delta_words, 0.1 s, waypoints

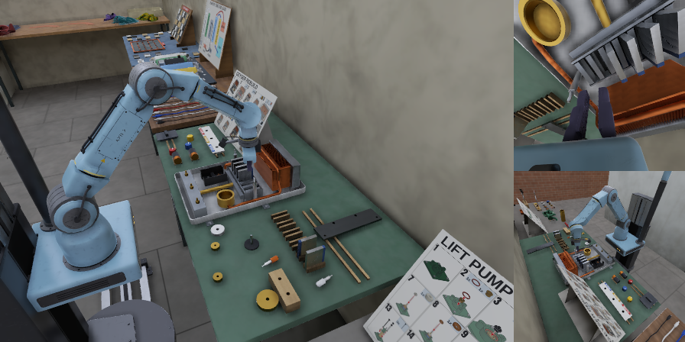R -47 652 988, -1 100 0, -8 0 100, 15. Base. Camera 772, -2 57 82, 100 3 0

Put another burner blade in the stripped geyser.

R right 35 up 18 near 64 cw 31 B500500500
